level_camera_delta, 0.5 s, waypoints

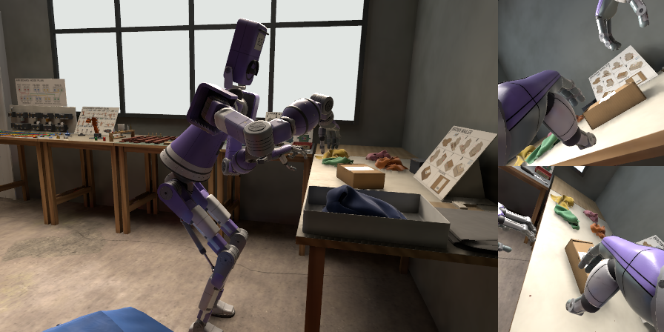R 323 187 1332, 7 99 12, 57 -13 81, 60, tips 15 10 124, 21 84 125, 4 84 125, -12 85 122. L 240 280 1492, 79 61 7, -61 79 -5, 60, tips 15 -9 124, 24 -84 125, 6 -85 126, -10 -40 66. Base. Camera 1165, 0 20 98, 100 -2 0

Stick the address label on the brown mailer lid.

done
